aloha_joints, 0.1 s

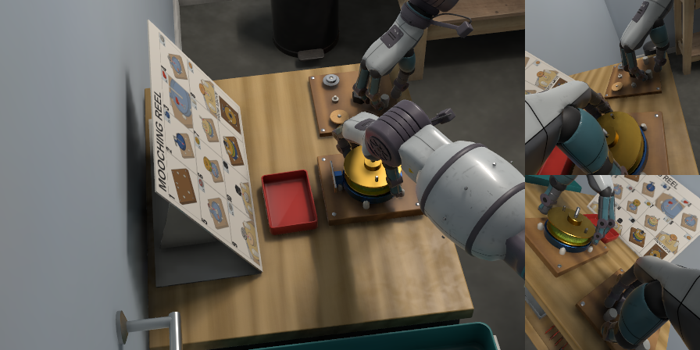R joints 132 26 -91 120 65 -67 57, 622 149 39, 0 -1 -100, 73 68 0, 24, tips 21 35 153, 34 79 155, 9 78 154. L joints -2 94 45 121 105 -58 -4, 601 361 64, -8 -9 -99, -79 62 1, 104, tips 21 8 153, 30 -120 155, 5 -113 154. Torso joints 273. Camera 399 1415 1311, 24 -60 -76, -95 -30 -6
[-0.032, 1.638, 0.783, 2.121, 1.835, -1.007, -0.070, 0.88, 0.021, 0.008, 0.153, 0.030, -0.120, 0.155, 0.005, -0.113, 0.154, 2.312, 0.450, -1.583, 2.087, 1.136, -1.169, 0.995, 0.20, 0.021, 0.035, 0.153, 0.034, 0.079, 0.155, 0.009, 0.078, 0.154, 0.273]

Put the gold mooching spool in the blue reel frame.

[-0.032, 1.638, 0.782, 2.121, 1.835, -1.006, -0.071, 1.00, 0.022, 0.015, 0.152, 0.030, -0.129, 0.153, 0.005, -0.128, 0.154, 2.312, 0.450, -1.583, 2.087, 1.136, -1.169, 0.996, 0.14, 0.021, 0.038, 0.153, 0.034, 0.074, 0.155, 0.009, 0.073, 0.154, 0.273]
